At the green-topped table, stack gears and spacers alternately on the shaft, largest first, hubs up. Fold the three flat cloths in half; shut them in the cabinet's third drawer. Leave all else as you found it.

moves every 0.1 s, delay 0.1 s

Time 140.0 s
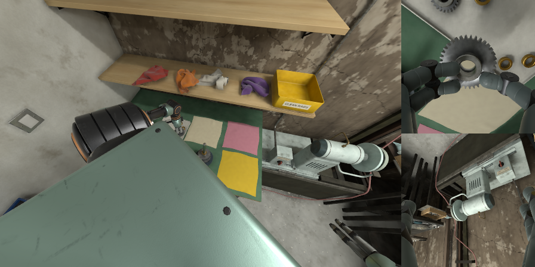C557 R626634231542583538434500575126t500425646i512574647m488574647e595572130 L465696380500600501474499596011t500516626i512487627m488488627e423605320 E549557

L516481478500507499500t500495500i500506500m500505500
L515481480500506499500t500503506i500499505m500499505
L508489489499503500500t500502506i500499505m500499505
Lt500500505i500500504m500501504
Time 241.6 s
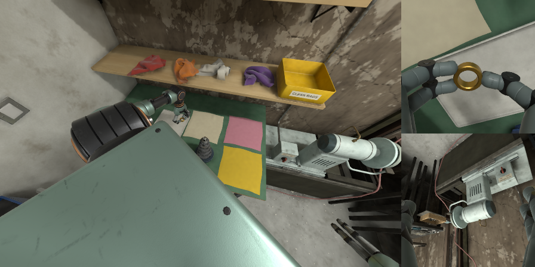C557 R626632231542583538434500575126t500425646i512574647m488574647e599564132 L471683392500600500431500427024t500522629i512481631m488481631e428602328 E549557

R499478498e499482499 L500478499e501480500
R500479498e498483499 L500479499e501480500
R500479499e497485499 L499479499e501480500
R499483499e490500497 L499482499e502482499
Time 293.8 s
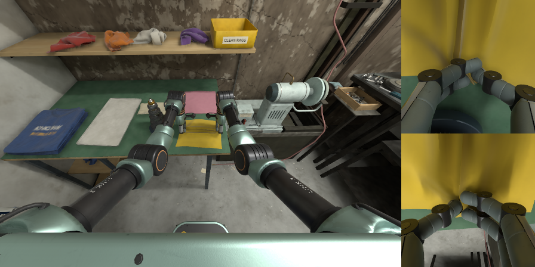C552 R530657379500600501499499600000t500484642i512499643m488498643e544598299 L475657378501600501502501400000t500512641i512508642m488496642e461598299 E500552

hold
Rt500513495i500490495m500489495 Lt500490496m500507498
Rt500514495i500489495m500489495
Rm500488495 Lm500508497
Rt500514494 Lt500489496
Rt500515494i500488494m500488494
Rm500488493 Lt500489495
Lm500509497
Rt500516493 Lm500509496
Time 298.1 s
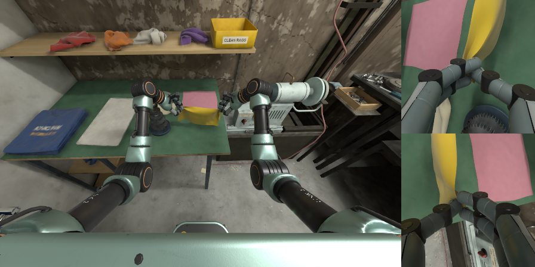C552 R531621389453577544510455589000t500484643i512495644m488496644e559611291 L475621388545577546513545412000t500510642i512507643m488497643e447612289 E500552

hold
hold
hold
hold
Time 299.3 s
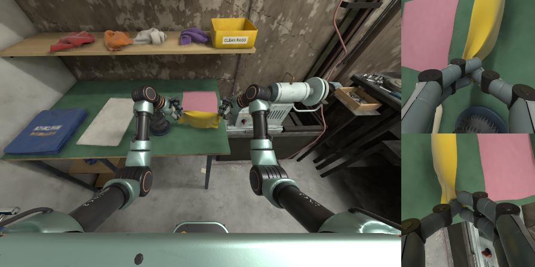C552 R531627386454577544510456589000t500484643i512495644m488496644e559614288 L475627384546577544512543411000t500510642i512507643m488497643e447614287 E500552

R500513488499501499500 L500514488
R500512487 L500512487
R500512486500500500500 L500512486
R500512486 L500512486500501500500
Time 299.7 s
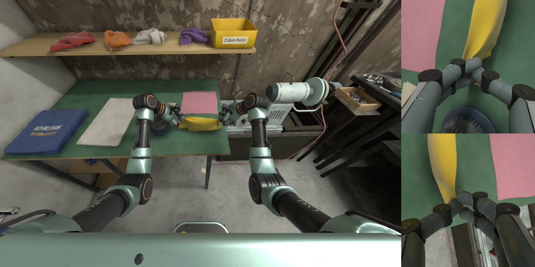C552 R531633380455578543510456589000t500484643i512495644m488496644e558618282 L475633379546578542512542410000t500510642i512507643m488497643e447618282 E500552

R501511486 L501511486
R501511485 L500511485
R500511485 L500511484
R500510485 L500511484
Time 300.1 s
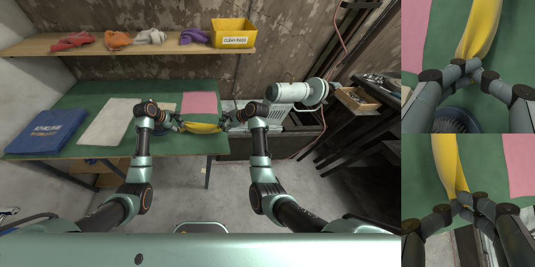C552 R531639374455578544510456589000t500484643i512495644m488496644e558622276 L475639373547578542511542410000t500510642i512507643m488497643e447622276 E500552

R500510485 L500511485
R500511485 L500511486
R500511485 L500511485
R500511485 L500511485
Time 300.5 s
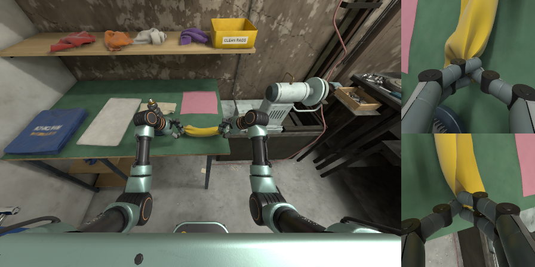C552 R531644368455578544510456589000t500484643i512495644m488496644e558626269 L475644367547578542512542410000t500510642i512507643m488497643e448626269 E500552

R500510485 L501510485
R500511485 L501511484
R500510486 L500510485
R500509487 L500510487
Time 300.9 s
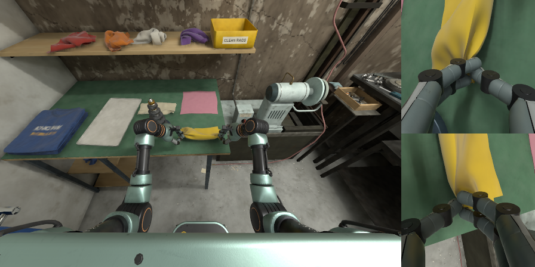C552 R531649362455578544510456589000t500484643i512495644m488496644e557629262 L475649361547578542511542410000t500510642i512507643m488497643e448629262 E500552

R500507489 L500508489
R500505491 L500505492
R500503493 L500503494
R500501497 L500501497
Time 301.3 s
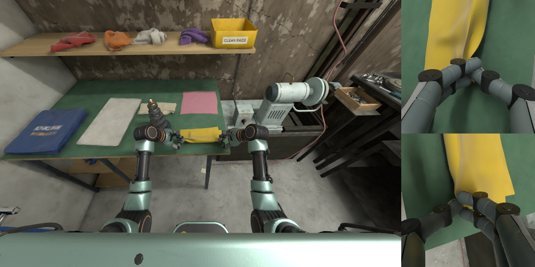C552 R531652358455578544510456589000t500484643i512495644m488496644e557631257 L475653357547578542512542410000t500510642i512507643m488497643e448631256 E500552

L500500498
hold
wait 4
R500498499t500515494i500492495m500491495 L500498499t500490495i500506496m500507497
R500497499t500506498i500505500m500504500 L500497499t500499499i500493501m500496500
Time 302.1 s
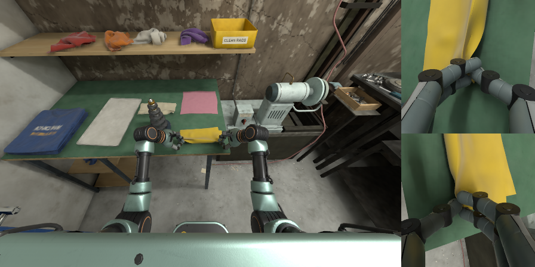C552 R531652358454578543510456589000t500484643i512495644m488496644e557631256 L475653356547578542511542410000t500510642i512507643m488497643e448631256 E500552

R500497499t500493501i500523503m500523502 L500497499t500512503i500475504m500482503
R500497499t500487502i500531503m500531502 L500497499t500518503i500472503m500476503
R500497499t500485502i500527502m500528502 L500496500t500518504i500475503m500478503
R500496499m500516501 L500496500t500510501i500482501m500488501
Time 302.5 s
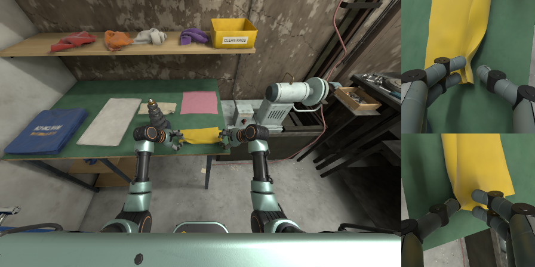C552 R531652358455578544510456589024t500477645i512517647m488517646e557631256 L475652356547578542511542410023t500523645i512485646m488480646e449631256 E500552

Rt500497500 L500497499
R500497499 L500497499t500501500
R500496499 L500497499i500498500
R500496499 L500496499
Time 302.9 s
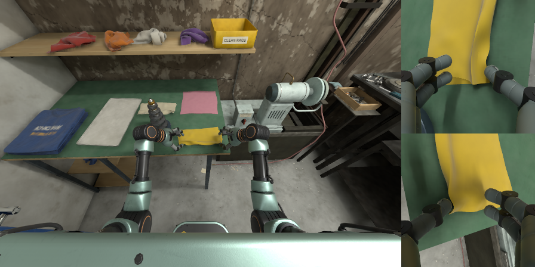C552 R531650358455578544510456589040t500471645i512528646m488528647e557631256 L475651356547578542511542410040t500529645i512472647m488472647e449631256 E500552

R500495499 L500495499
R500494500 L500494499
R500494500 L500493499
R500494499 L500494499
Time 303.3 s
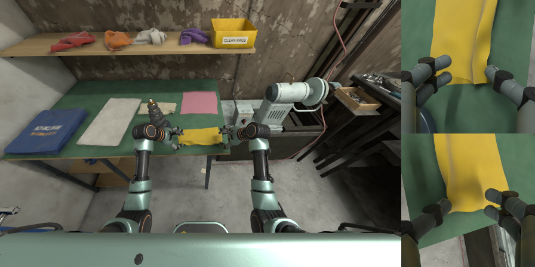C552 R531649358455578544510456589040t500471645i512528646m488528647e557630257 L475649356547578542511542410040t500529646i512472647m488472647e449631257 E500552

L500496500
hold
L500499499
R500499499
hold
R500499502500500499500
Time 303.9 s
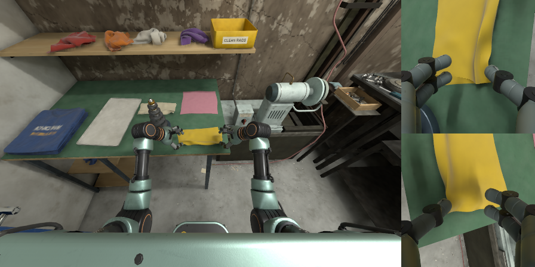C552 R531647358454578543510456589040t500471645i512528646m488528647e557630257 L475648356547578542511542410040t500529646i512472647m488472647e449630257 E500552

R500499505499500498500
R500498509498500497500
R501497512498501497500
R501498515498501496500
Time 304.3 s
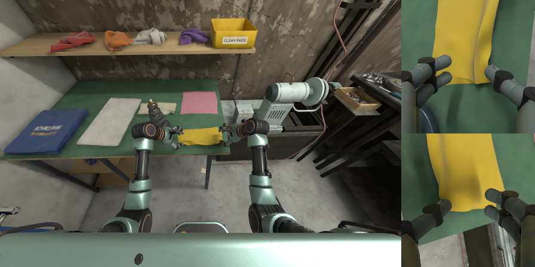C552 R532647361457580542509458590040t500471645i512528646m488528647e556629261 L475648356547578542511542410040t500529646i512472647m488472647e449630257 E500552

R501498517498500494500
R501498519497500494500
R500498519497501494500
R500498519497501493500
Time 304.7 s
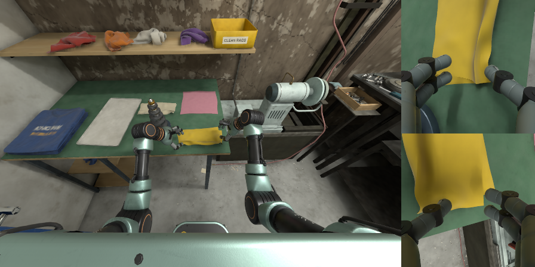C552 R532647369464585539506461592040t500471645i512528646m488528647e554625270 L475648356547578542511542410040t500529646i512472647m488472647e449630257 E500552

R501499519497501493500
R501501520497501494500
R500503521497501494500
R500506519497501494500
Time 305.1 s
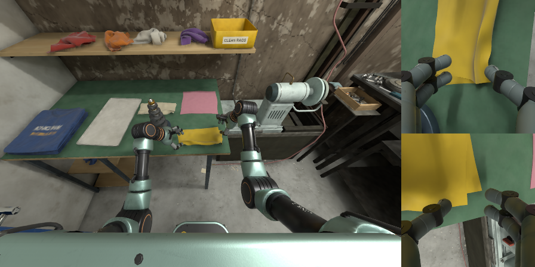C552 R533648378473590535504465594040t500471645i512528646m488528647e551619280 L475648356547578542511542410040t500529646i512472647m488472647e449630257 E500552

R500509515497500494500
R500509508498500496500
R500508503
R500507500500500499500
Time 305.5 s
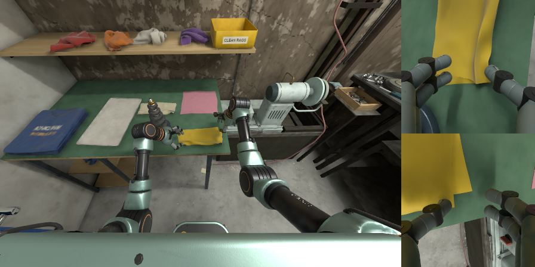C552 R533652383480593531502469595040t500471645i512528646m488528647e550613287 L475648356547578542511542410040t500529646i512472647m488472647e449630257 E500552

R501506499
hold
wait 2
R500500500t500500501
R499500502
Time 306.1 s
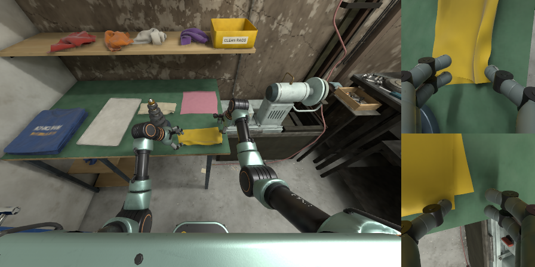C552 R533654384480593531502469595040t500471645i512528646m488528647e550613287 L475648356547578542511542410040t500529646i512472647m488472647e449630257 E500552

R498500504
R497500506
R497500507
R497500507501501501500
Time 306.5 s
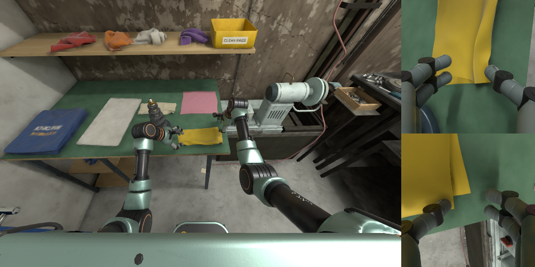C552 R532654386480593530502469595040t500471646i512528646m488528647e550612289 L475648356547578542511542410040t500529646i512472647m488472647e449630257 E500552

R498500506
R498501506
R498501506
R498501506
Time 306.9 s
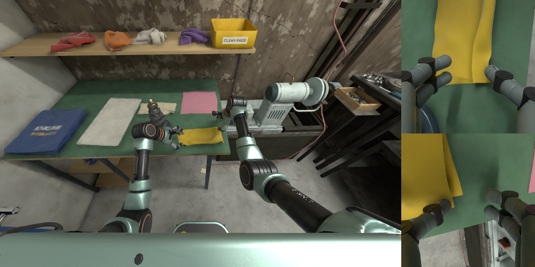C552 R532654389480593531503469595040t500471646i512528646m488528647e550609292 L475648356547578542511542410040t500529646i512472647m488472647e449630257 E500552

R498501506
R498501504
hold
Rt500501499
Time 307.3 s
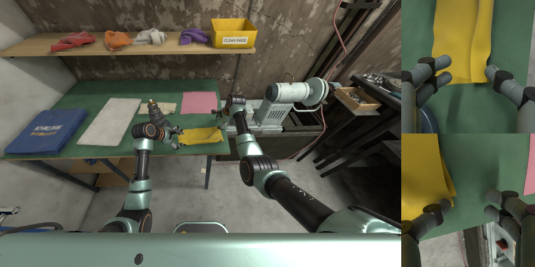C552 R531654391480593531503469595040t500471646i512528646m488528647e550607294 L475648356547578542511542410040t500529646i512472647m488472647e449630257 E500552

hold
hold
R499496500t500496500i500504500m500505500 L500496501499499501500t500504500i500496500m500496500
R499491500t500491500i500508500m500508500 L500492503498499502500t500508500i500492500m500492500
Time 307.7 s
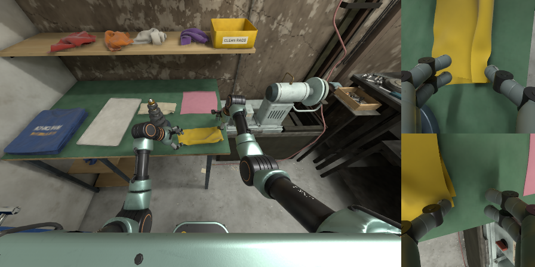C552 R531654391480593531503469595040t500471645i512528646m488528647e550607294 L475648356547578542511542410040t500529646i512472647m488472647e449630257 E500552

R500486500 L500489506497500504500
R500483498t500495500 L500487508496500506500
R500480496499500500500 L501485512496499508500
R499480493498500500500 L500484515495499509500
